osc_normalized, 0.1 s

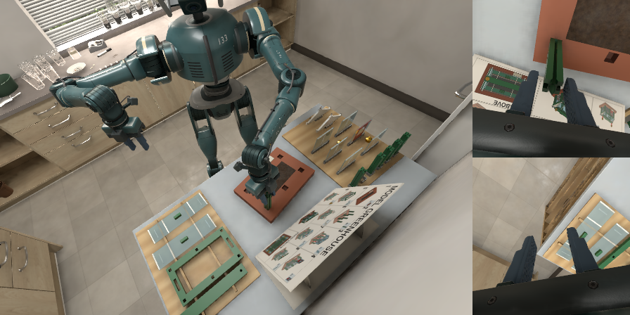R 369 -328 1093, 1 1 -100, 34 94 1, 40. L 619 56 936, 18 11 -98, -52 86 0, 34. Base. Camera 930 -43 1641, -59 4 -81, 25 96 -13

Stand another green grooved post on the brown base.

[0.000, 0.000, 0.000, 0.000, 0.000, 0.000, 0.26, -0.003, 0.022, 0.067, 0.000, 0.000, 0.000, 0.39, 0.000, 0.000, 0.000]
